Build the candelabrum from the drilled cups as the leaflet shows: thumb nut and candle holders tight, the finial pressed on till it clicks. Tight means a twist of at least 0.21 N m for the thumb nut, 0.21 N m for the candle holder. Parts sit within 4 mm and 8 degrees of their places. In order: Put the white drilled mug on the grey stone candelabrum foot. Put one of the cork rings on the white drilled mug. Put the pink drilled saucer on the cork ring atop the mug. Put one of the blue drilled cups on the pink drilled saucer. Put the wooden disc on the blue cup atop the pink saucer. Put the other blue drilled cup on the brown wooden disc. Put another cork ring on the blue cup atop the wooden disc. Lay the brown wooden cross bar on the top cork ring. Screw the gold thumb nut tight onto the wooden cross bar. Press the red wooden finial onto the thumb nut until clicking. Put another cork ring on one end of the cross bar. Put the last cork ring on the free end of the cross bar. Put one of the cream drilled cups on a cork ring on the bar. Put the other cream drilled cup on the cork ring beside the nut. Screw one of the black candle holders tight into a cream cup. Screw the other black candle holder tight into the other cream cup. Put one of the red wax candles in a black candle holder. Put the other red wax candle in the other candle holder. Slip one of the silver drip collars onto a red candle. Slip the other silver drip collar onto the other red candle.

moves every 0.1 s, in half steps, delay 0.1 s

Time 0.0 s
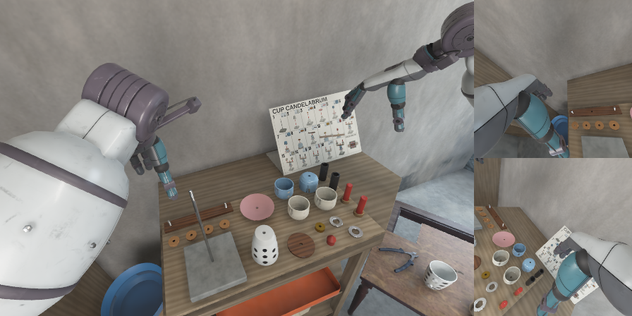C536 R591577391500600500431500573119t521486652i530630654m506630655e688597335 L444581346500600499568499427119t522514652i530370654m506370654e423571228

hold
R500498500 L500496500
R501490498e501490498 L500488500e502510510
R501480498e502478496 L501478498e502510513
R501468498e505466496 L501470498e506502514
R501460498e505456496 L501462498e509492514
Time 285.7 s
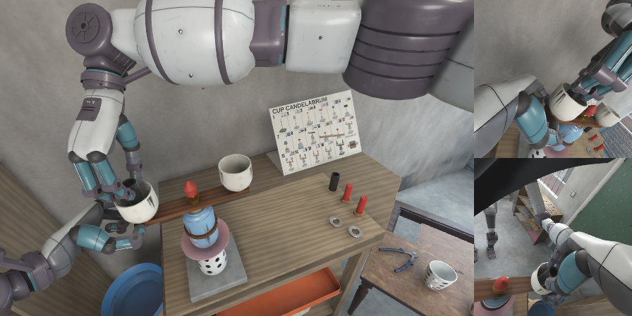C536 R443563325500600500463500407020t522536653i533577655m509576654e556514330 L442591324588537531533500406020t524470634i525416635m509445578e453616190

R502500501498590504500t503510498e609462556
R502502501498590504500
R502502501498590504500i499494499e585426523
R502502501497586505500
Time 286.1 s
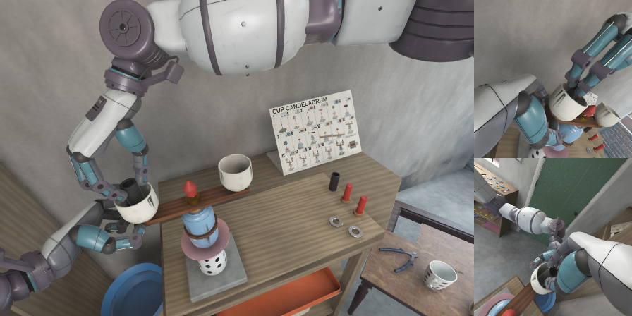C536 R443563325500600500415500447021t522536653i533578655m509577654e574504338 L442591324588537531533500406020t524470634i525416635m509445578e453616190

R503502499498580504500e547392484
R503504499498576504500
R501504498499572502500t501509498e497366437
R501504498499570502500
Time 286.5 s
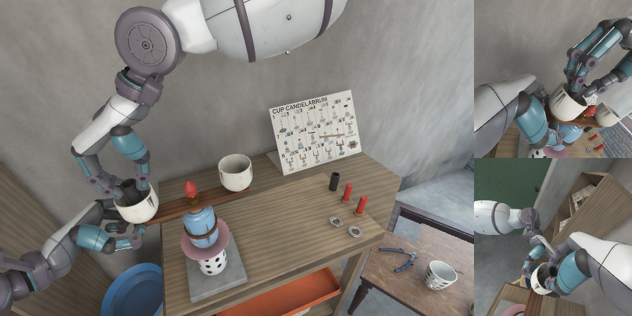C536 R443563325499600499400499492021t522536653i533578655m509577654e580487334 L442591324588537531533500406020t524470634i525416635m509445578e453616190

R503504499500570500500e455356385 Le501500498
R503506499501570498500
R502506501501572498500e423382343
R504506502501576498500e423416355
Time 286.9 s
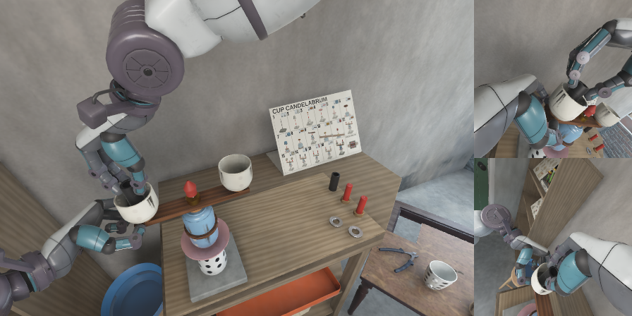C536 R443563325498600498408499540020t522536653i533578655m509577654e572461314 L442591323588537531533500406020t524470634i525416635m509445578e453616190

R503504504501580498500e437456396
R503508504501584498500e448496445
R502504505504588497500e456520481
R500506504504590497500e454546510
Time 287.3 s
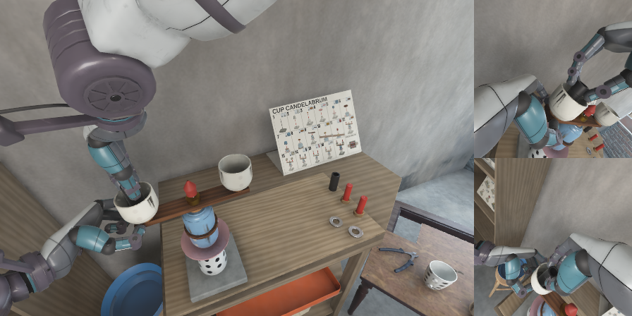C536 R444563325497600497444501583021t523536653i533578655m509577654e560450294 L442591323588537531533500406020t524470634i525416635m509445578e453616190

R499504502502578496500e458552519
R499504502501544498500
Re490514506
R502504501503502499500
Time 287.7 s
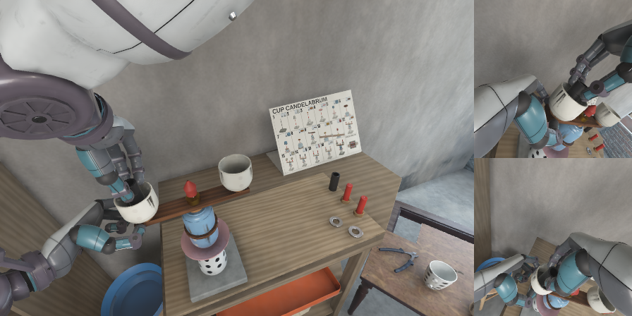C536 R443563325497600498483501599021t522536653i533577655m509576654e554458297 L442591324588537531533500406020t524470634i525416635m509445578e453616190

R501504503
hold
Rt500506499i500497499m500498500
R499502502t500501500i500499500m500499500e500508509
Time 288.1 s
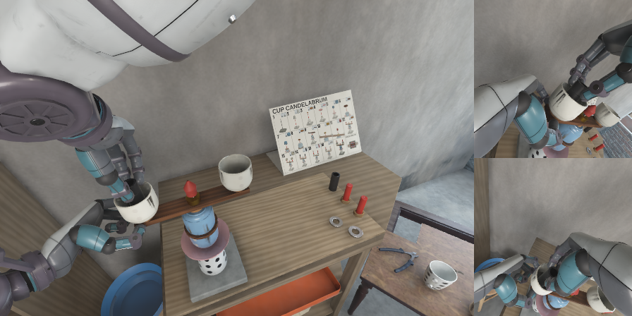C536 R443563325498600499483501599021t522535653i533577655m509576654e553459297 L442591324588537531533500406020t524470634i525415635m509445578e453616190

Rt500499500i500501500m500501500e500514516
R497500501e503516520
R498500499500484500500i500502500m500502500e520522543
R498498499500450500500t500499500e555526575
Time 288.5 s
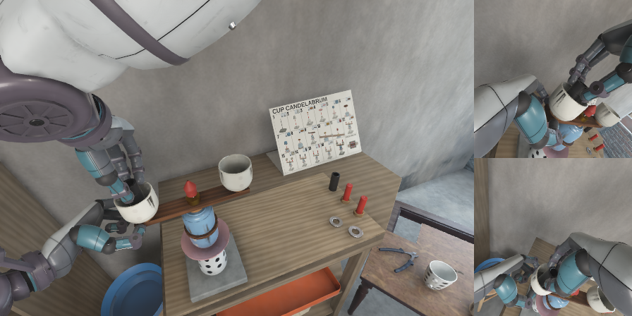C536 R443563325498600499480500598024t522533654i534579655m509578654e555462302 L442591323588537531533500406020t524470634i525416635m509445578e452617190

R499498502500420500500t500496500i500504500m500504500
R504502502500406500500t500494500i500507500m500508500
R502502501499404502500i500506500
R500502500499412502500t500499500i500503500m500504500e578576596
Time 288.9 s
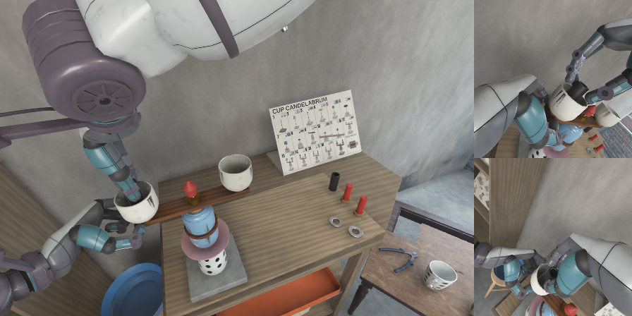C536 R443563325499600500434500575034t522529654i534584655m509584655e566466315 L442591324588537531533500406020t524470634i525416636m509445578e453616190

R499502502498420504500t500502500
R499502502498426504500m500499500
R499500502499428502500e533568549
R498500499499430502500
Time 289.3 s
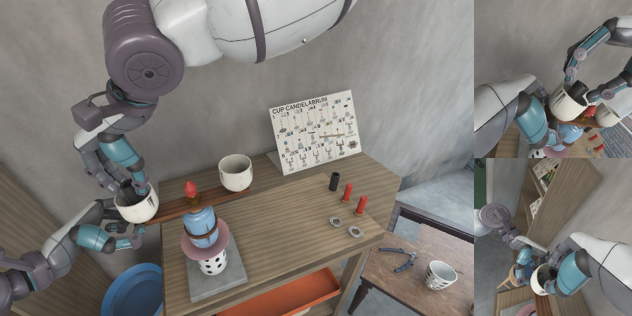C536 R443563325499600500403499523035t522530654i534586655m509585655e580484333 L442591324587537531533500406020t524470634i525416636m509445578e453616190

R497498501499432502500
R499500502497432501500e499602536
R501502503498428499500
R500504500500426500500
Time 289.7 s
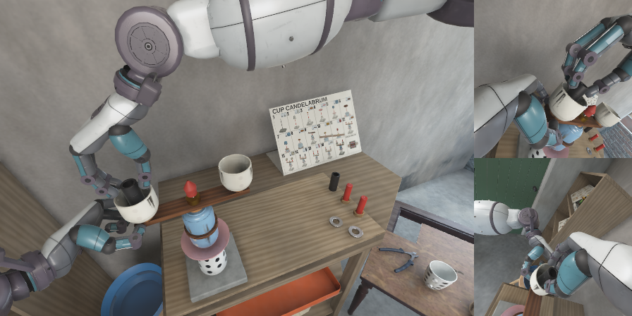C536 R443562326498600500403498474035t522530654i534585655m509585655e581502340 L442591324587537531533500406020t524470634i525416636m509445578e453616190

R498504499500420500500e451586499
R498502499498414499500
R498502499499408497500e411554464
R497504496501400498500
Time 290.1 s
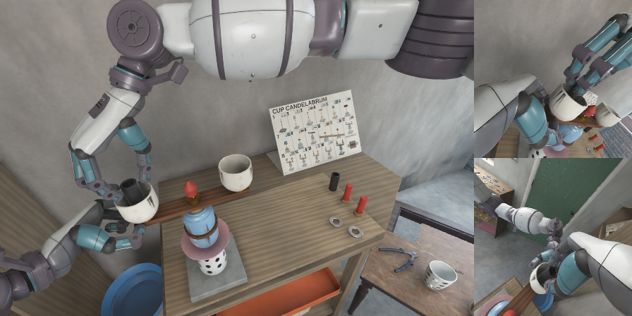C536 R444562326497600499428498431035t522530654i534585655m509585655e573515339 L442591324588537531533500406020t524470634i525416636m509445578e453616190

R496500495501394498500e370518421
R497504494502390496500
R498500495502406496500
R498500495502444496500
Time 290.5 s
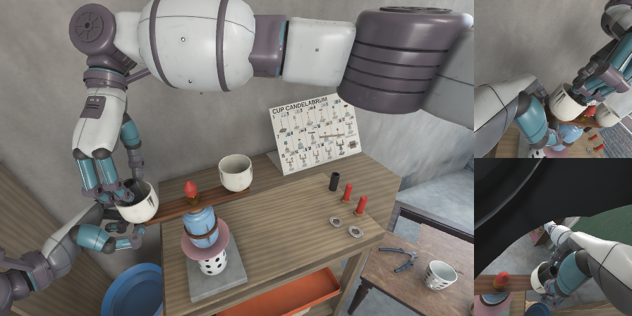C536 R443563326496600498500498400034t522530654i534585655m509585655e545521322 L442591324588537531533500406020t524470634i525416636m509445578e453616190

hold
hold
hold
R499500497t500504500i500495500m500497500
